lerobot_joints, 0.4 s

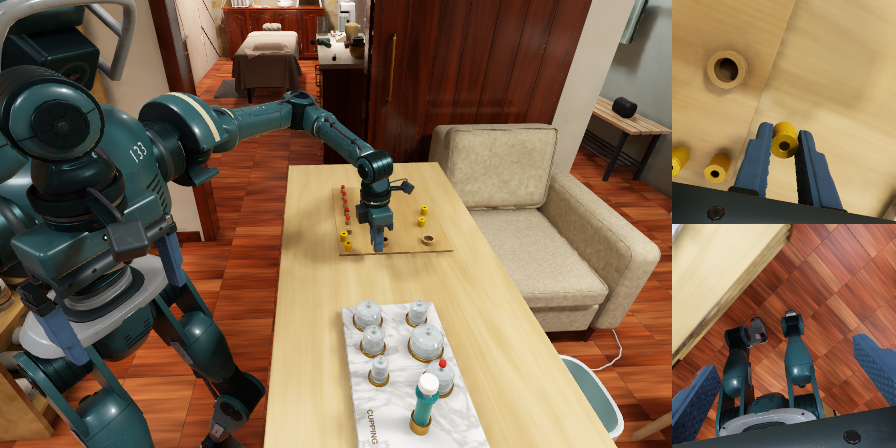R joints 124 42 -88 114 -57 101 -104, 341 -142 331, 0 0 -100, 0 -100 0, 110. L joints 63 82 -73 109 79 -80 69, 396 422 59, 7 4 -100, 65 -76 1, 20. Torso joints 418. Base. Camera 667 -290 637, -39 72 -57, 88 48 0
{"right_j1.pos": 123.8, "right_j2.pos": 41.9, "right_j3.pos": -88.4, "right_j4.pos": 113.8, "right_j5.pos": -56.7, "right_j6.pos": 101.1, "right_j7.pos": -104.3, "right_grip.pos": 100, "left_j1.pos": 63.0, "left_j2.pos": 81.7, "left_j3.pos": -72.8, "left_j4.pos": 109.4, "left_j5.pos": 79.2, "left_j6.pos": -80.0, "left_j7.pos": 68.9, "left_grip.pos": 18, "t1.pos": 418.2, "forward.pos": 0.0, "left.pos": 0.0, "turn_left.pos": 0.0}

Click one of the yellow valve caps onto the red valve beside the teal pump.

{"right_j1.pos": 123.7, "right_j2.pos": 42.0, "right_j3.pos": -88.5, "right_j4.pos": 114.0, "right_j5.pos": -56.9, "right_j6.pos": 100.9, "right_j7.pos": -104.3, "right_grip.pos": 100, "left_j1.pos": 69.4, "left_j2.pos": 67.8, "left_j3.pos": -73.5, "left_j4.pos": 108.1, "left_j5.pos": 73.1, "left_j6.pos": -84.6, "left_j7.pos": 68.8, "left_grip.pos": 10, "t1.pos": 419.8, "forward.pos": -0.1, "left.pos": 0.1, "turn_left.pos": 0.0}
